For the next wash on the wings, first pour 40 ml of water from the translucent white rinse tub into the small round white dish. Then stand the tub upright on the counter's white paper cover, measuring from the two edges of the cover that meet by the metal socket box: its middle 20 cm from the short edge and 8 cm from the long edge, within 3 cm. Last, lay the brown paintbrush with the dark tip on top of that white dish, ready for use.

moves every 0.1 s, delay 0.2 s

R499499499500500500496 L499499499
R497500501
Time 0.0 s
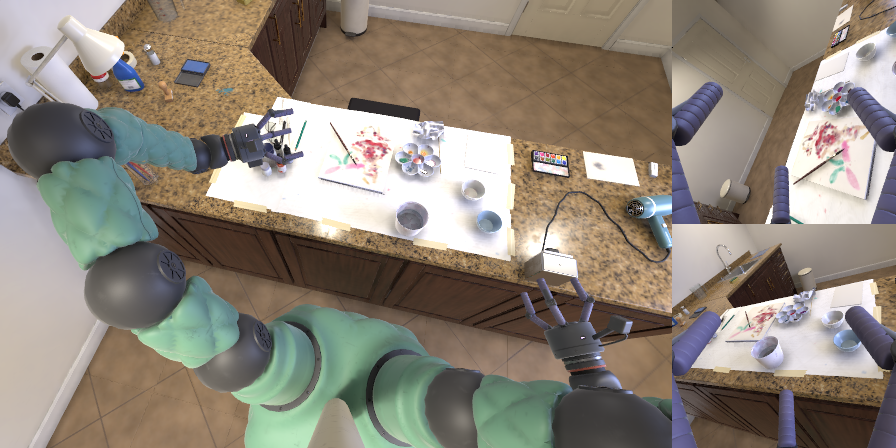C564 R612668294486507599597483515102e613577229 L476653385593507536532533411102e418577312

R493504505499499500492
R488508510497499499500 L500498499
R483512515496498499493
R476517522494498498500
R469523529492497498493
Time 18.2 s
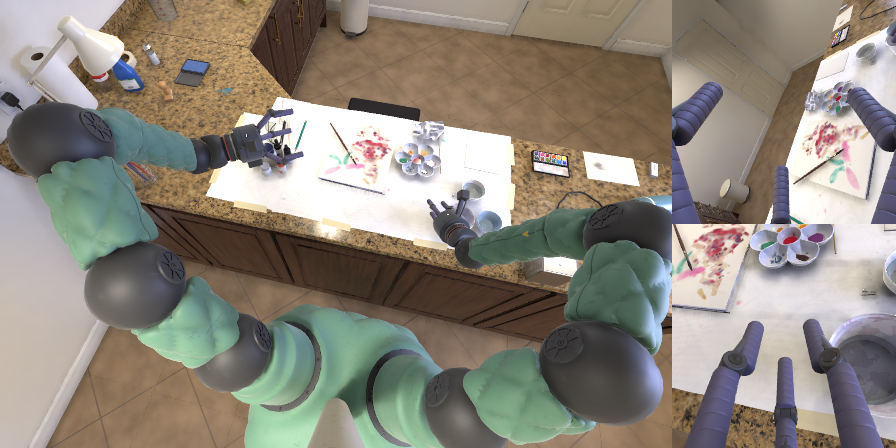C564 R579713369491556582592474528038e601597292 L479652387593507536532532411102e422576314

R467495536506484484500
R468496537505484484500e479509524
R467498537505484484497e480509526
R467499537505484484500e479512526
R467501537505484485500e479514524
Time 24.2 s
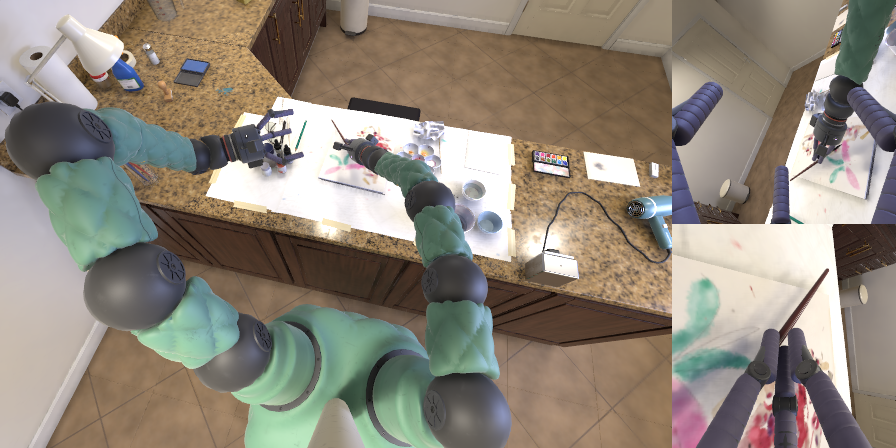C565 R511732442462555574475416549009e549644329 L474653384593507536532532411102e417577310

R556479472500495501500
R560483471500495501500
R562485471499495500500
R562487471499495500500
R562488471500495500500
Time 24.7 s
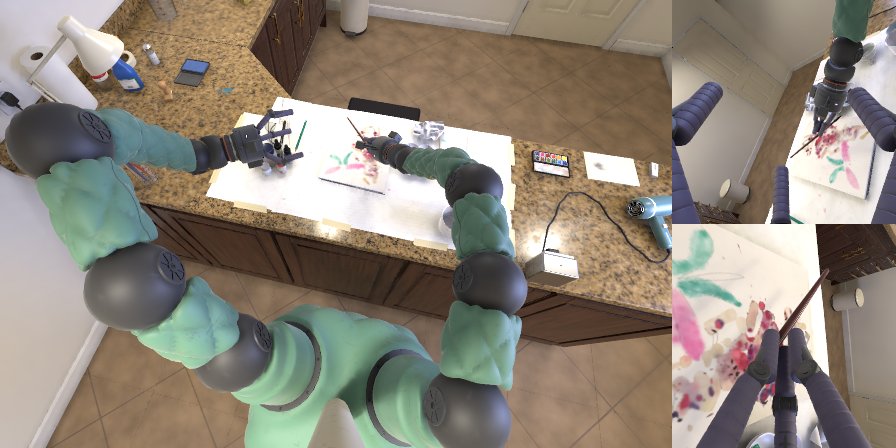C565 R529721433458554573473416547009e566627326 L474653384593507536532532411102e417577310

R562490471500495500500
R563492471500495500500
R564494471500495500500
R564496470499495500500
R563498470499495500500
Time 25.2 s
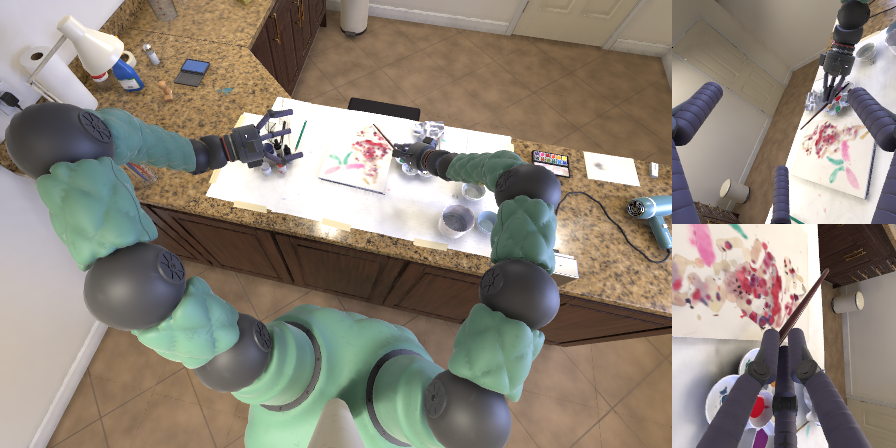C565 R554717422453554570469416545009e584619320 L474653384593507536532533411102e417577310

R562500471500495500500
R561503471500495500500
R562505471500495500500
R561507470500495500500
R561508471500495500500
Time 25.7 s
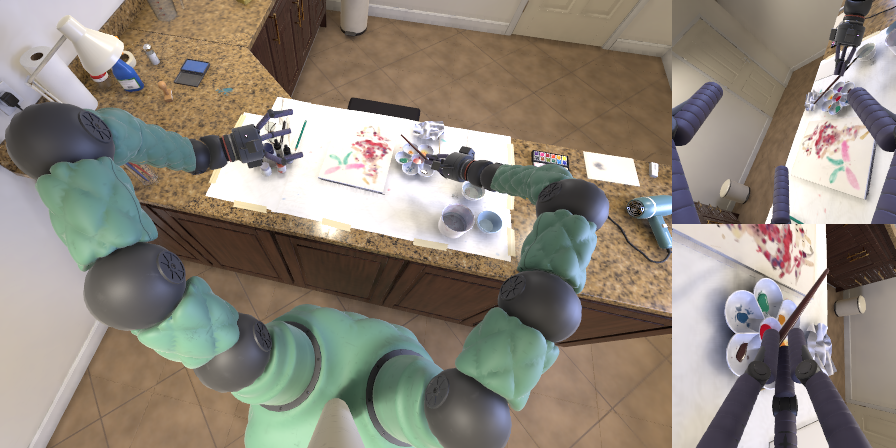C564 R585716413449555567467416543009e605618313 L479652387593507536532533411102e421576313

R561508471500495500500
R559508472500496500500
R556508473500496500500
R549507476500497500500
R540506480500497500500
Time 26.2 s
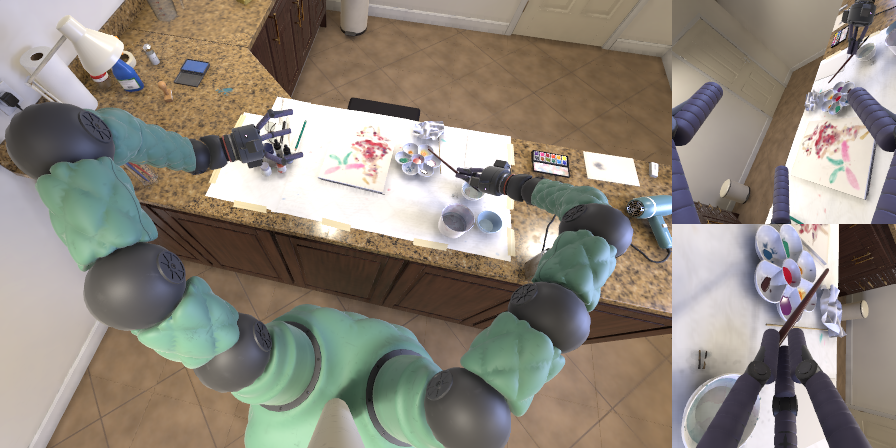C564 R612720401444554562464416540009e618628304 L479652387593507536532533411102e421576313

R529504485
R519502489
R510500494500499500500
hold
hold
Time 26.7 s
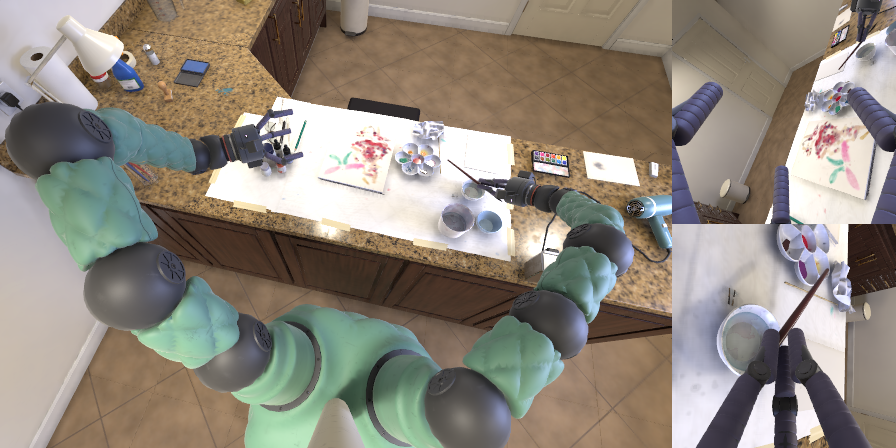C564 R626723394442554561462416539009e622635300 L479652387593507536532533411102e421576313

R499498499
hold
hold
hold
hold
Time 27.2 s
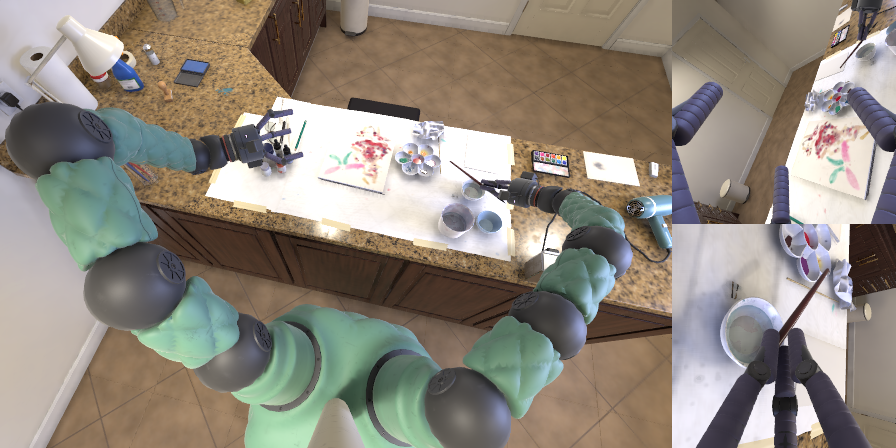C564 R627723394441554560462416539009e622636300 L479652387593507536532533411102e421576313

R498498500
hold
hold
R498498499
hold
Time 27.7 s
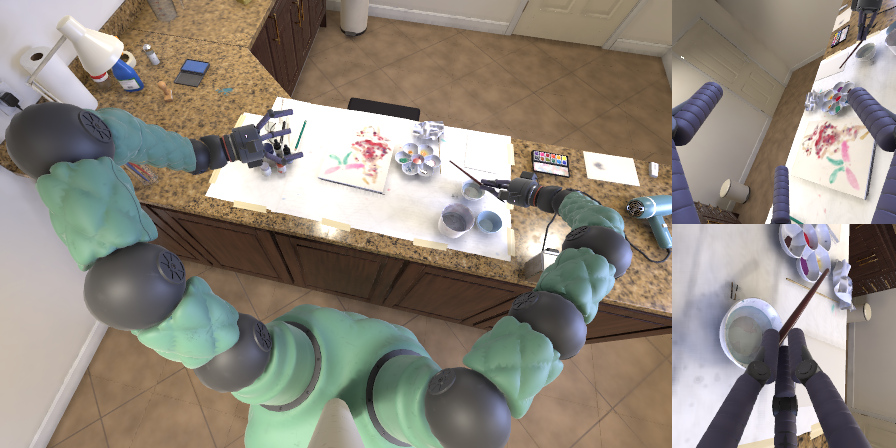C564 R627723394441554560462416539009e622636301 L479652387593507536532533411102e421576313

hold
hold
hold
hold
hold
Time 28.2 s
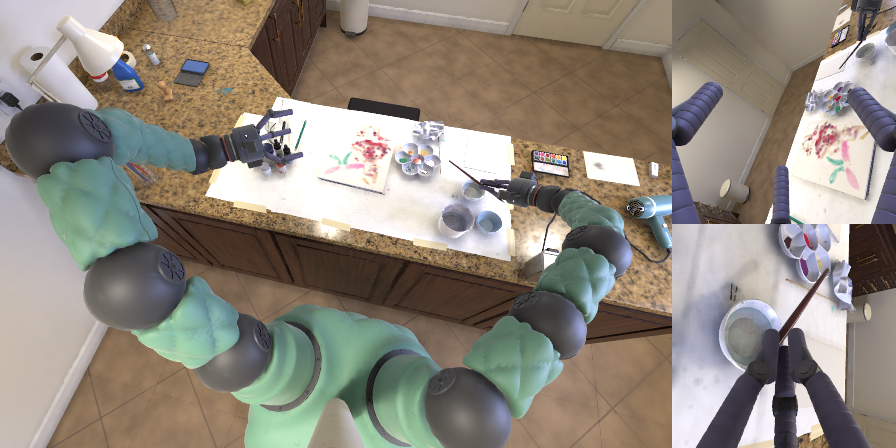C564 R627723394441554560462416539009e621636301 L479652387593507536532533411102e421576313

hold
hold
hold
hold
hold
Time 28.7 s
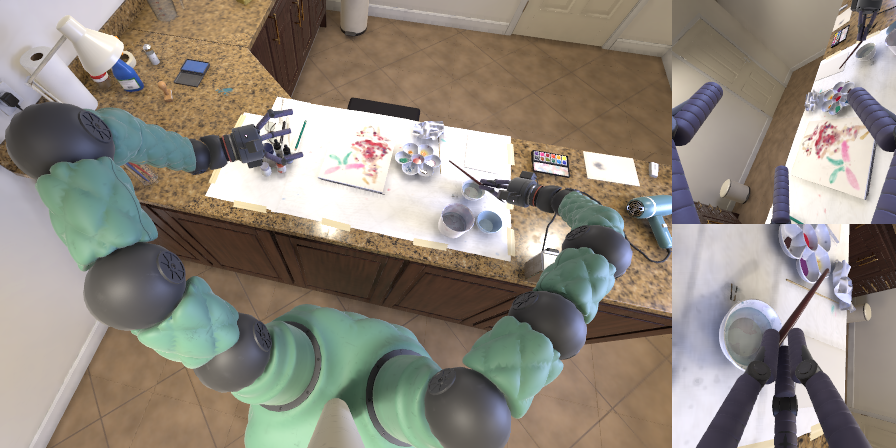C564 R627723394441554560462416539009e621636301 L479652387593507536532533411102e421576313

hold
hold
hold
hold
hold
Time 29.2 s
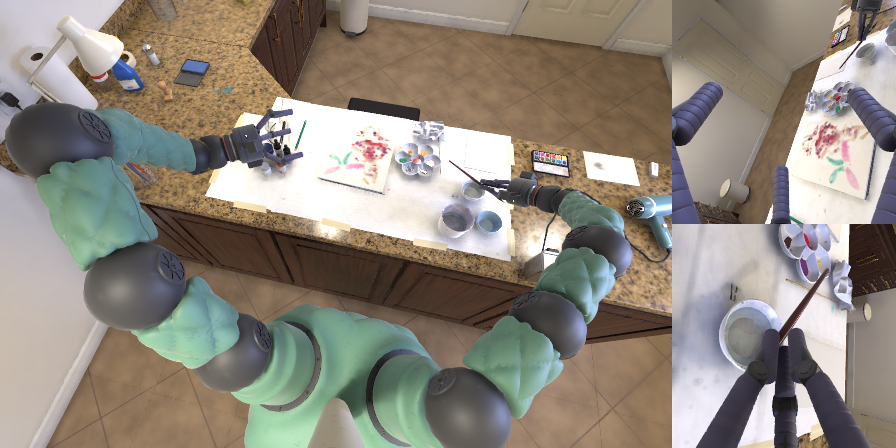C564 R627723394441554560462416539009e621636301 L479652387593507536532533411102e421576313

hold
hold
hold
hold
hold
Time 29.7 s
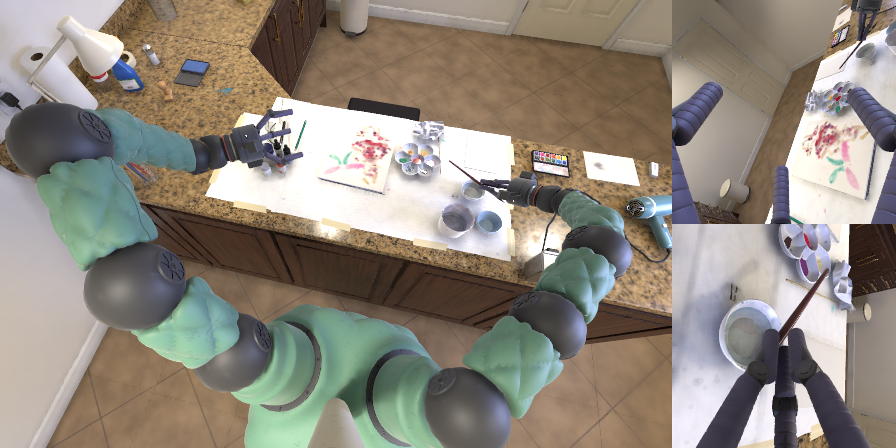C564 R627723394441554560462416539009e621636301 L479652387593507536532533411102e421576313

hold
R499502499
R499507500
R499515500
R499520501
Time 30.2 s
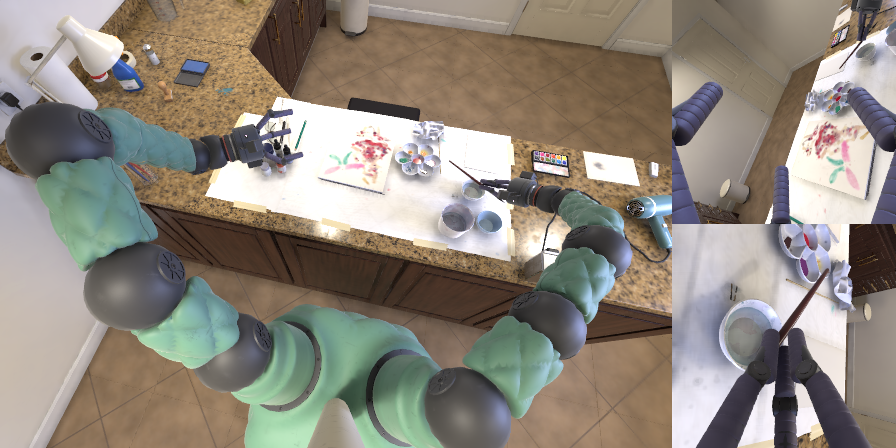C564 R627723394441554560462416539009e621636301 L479652387593507536532533411102e421576313

R499519501
R499514500
R499507499
hold
hold
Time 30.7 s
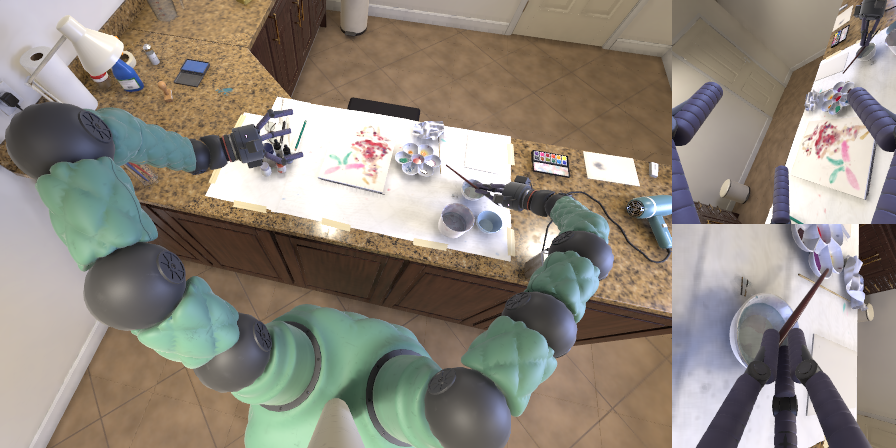C564 R626731395441554560462416539009e620645301 L479652387593507536532533411102e421576313

R500498499500500499500
hold
hold
R499498499500500500515
hold
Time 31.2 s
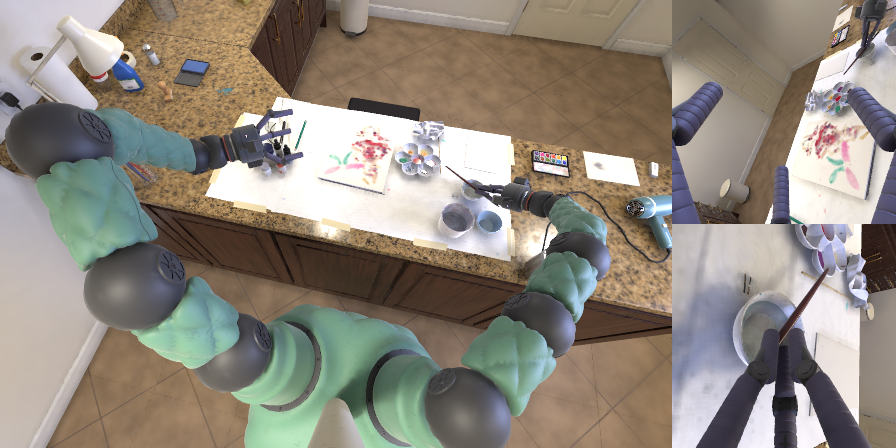C564 R626731395442555560462416539009e620645302 L479652387593507536532533411102e421576313

hold
hold
hold
hold
hold
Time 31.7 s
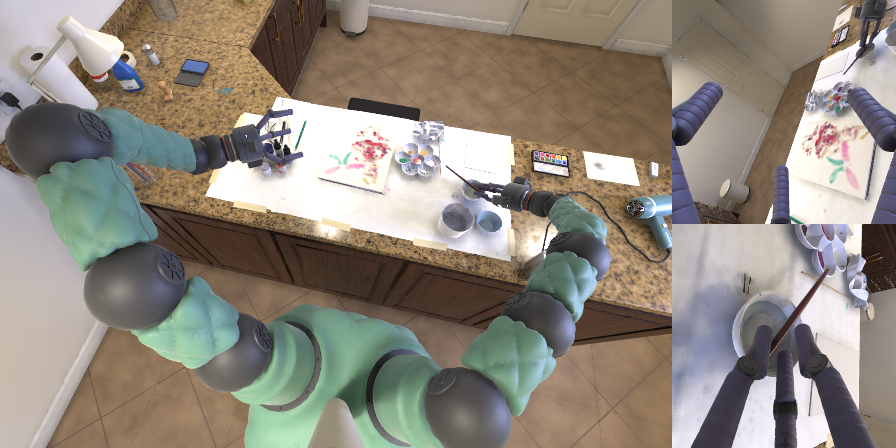C564 R626731395442555560462416539025e620645302 L479652387593507536532533411102e421576313

R499494499
R499490499
R499481499
R499473498500500500508
R502462495
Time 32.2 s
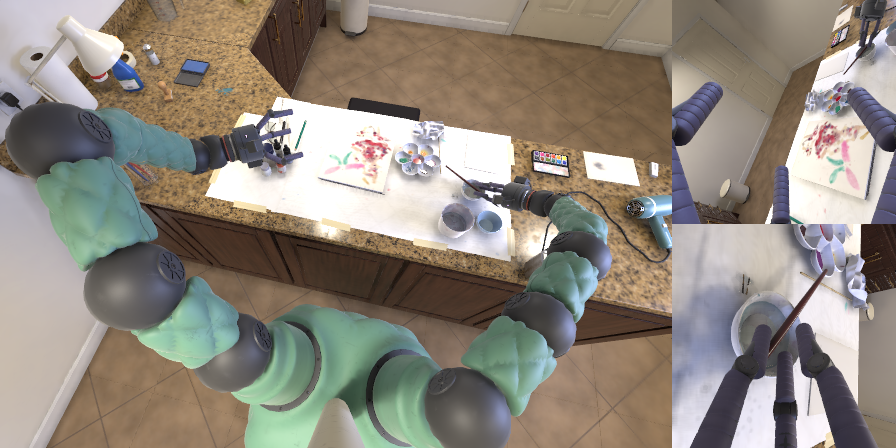C564 R626730395442555560462416539025e620644302 L479652387593507536532533411102e421576313

R506456491500500500532
R514454483
R522455476500500500540
R527458470500500500540
R529461469500500500540
